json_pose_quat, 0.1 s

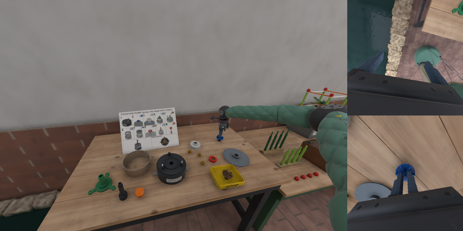R 871 -568 61, -1 0 -100, 86 -50 -1, 13. L 387 577 342, 0 0 -100, 0 -100 0, 110. Base. Camera 149 -19 641, 88 -19 -44, -21 -98 0
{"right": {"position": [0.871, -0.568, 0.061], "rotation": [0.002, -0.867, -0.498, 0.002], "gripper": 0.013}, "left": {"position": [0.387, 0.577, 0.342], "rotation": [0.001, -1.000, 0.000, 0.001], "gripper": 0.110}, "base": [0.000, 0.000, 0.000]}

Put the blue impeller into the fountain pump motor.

{"right": {"position": [0.869, -0.563, 0.075], "rotation": [0.001, -0.867, -0.498, 0.002], "gripper": 0.000}, "left": {"rotation": [0.001, -1.000, 0.000, 0.000]}}
